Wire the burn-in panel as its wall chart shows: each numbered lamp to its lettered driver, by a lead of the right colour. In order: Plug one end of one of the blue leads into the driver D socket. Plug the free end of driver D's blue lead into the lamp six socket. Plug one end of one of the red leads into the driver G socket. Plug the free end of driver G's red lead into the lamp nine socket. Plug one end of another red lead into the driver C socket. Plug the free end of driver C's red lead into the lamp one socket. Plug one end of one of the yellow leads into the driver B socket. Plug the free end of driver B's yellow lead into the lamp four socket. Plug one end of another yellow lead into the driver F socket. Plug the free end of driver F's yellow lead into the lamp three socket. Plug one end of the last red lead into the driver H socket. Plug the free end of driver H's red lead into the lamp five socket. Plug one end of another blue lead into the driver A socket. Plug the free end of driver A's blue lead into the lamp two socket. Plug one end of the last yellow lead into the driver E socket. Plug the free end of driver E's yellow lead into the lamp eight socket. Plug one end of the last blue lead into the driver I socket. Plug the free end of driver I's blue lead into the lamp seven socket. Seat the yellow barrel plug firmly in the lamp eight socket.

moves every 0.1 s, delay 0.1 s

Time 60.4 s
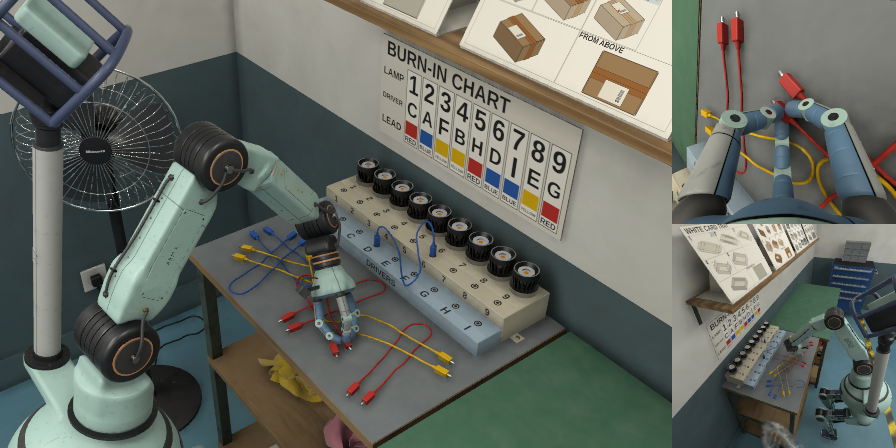C535 R504791555524577441472564572007t500491645i512504645m488504645e444681551

R498487503502501501500
R496476507505504502500
R493469511508508503500
R489464516510510503500
R486461520511511503500
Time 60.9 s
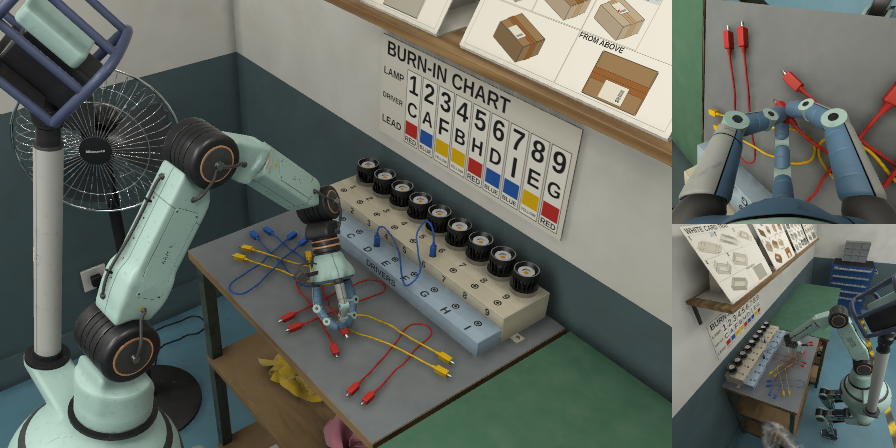C535 R501780559517583447476556579004t500495644i512504645m488504645e438675545

R484459522512511503500
R484459523512512503500
R484458523512512503500
R485458521512512502500
R486456519513512501500
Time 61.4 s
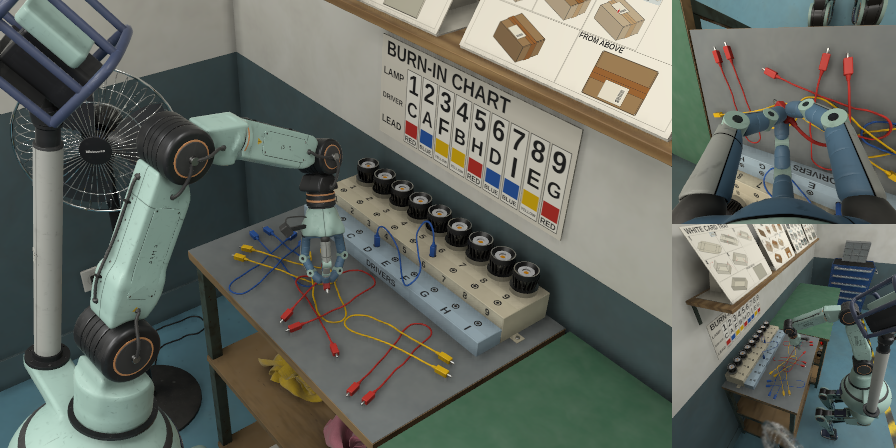C535 R492758571504593464492536593004t500495643i511504645m487504645e429669538

R487455518513512501500
R489454515513512500500
R491453513512512499500
R492452510512511499500
R493451509513511499500
